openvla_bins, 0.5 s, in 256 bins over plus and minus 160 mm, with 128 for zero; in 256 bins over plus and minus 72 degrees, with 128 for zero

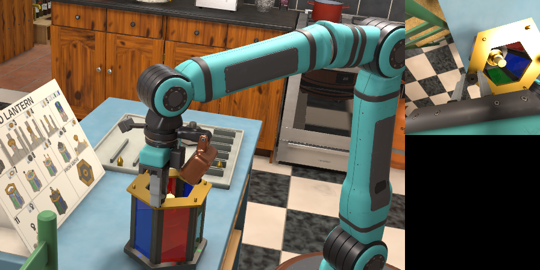R -88 123 1065, -8 91 40, 28 -36 89, 24. Camera 731, 8 -91 -39

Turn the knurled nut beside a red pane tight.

128 128 128 120 219 167 0
